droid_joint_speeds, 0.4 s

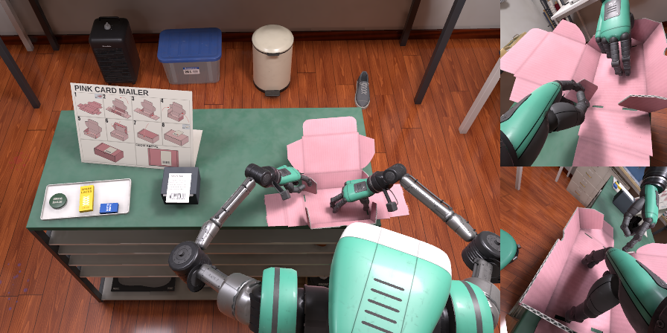R joints 67 33 -68 85 94 -68 -53, 493 -30 857, 1 1 -100, -8 100 1, 89, tips 15 -5 124, 24 99 126, 6 99 125, -10 40 66, -21 39 60. L joints 50 54 -48 100 83 -57 -13, 521 163 889, -6 -16 -99, -69 72 -7, 0, tips 33 -78 95, 29 -109 122, 5 -40 64, -10 -37 59, -22 -37 55. Torso joints 251. Base. Camera -267 216 2237, 55 6 -83, 8 -100 -2

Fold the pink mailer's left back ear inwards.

[0.00, 0.00, 0.00, 0.00, 0.00, 0.00, 0.00, 0.01, 0.000, 0.000, 0.000, 0.000, 0.000, 0.000, 0.000, 0.000, 0.000, 0.000, 0.000, 0.000, 0.000, 0.000, 0.000, 0.09, -0.22, -0.12, -0.27, -0.06, 0.05, -0.07, 1.00, 0.000, 0.000, 0.000, 0.001, -0.002, 0.000, 0.000, 0.000, 0.000, 0.000, 0.000, 0.000, 0.000, 0.000, 0.000, 0.000, 0.000, 0.000, 0.000]
